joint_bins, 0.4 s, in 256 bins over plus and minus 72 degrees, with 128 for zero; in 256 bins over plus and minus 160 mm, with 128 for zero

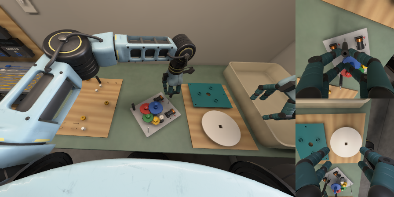R joints 127 102 -102 126 -81 115 27, 311 -415 1038, 0 0 -100, -100 0 0, 64, tips 19 -40 131, 19 40 131, -19 40 131, -19 -40 131. L joints 101 -3 -99 76 -77 84 -85, 436 -96 951, 0 0 -100, -95 -31 0, 10, tips 19 14 130, 19 -13 131, -19 -7 130, -19 5 130. Torso joints 663. Base. Camera 123 1 1351, 55 3 -84, 4 -100 0

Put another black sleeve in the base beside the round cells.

128 128 128 128 128 128 128 147 128 128 128 128 128 128 128 128 128 128 128 128 122 127 123 128 124 122 129 0 128 128 128 128 128 128 128 128 128 128 128 128 128 128 128 128
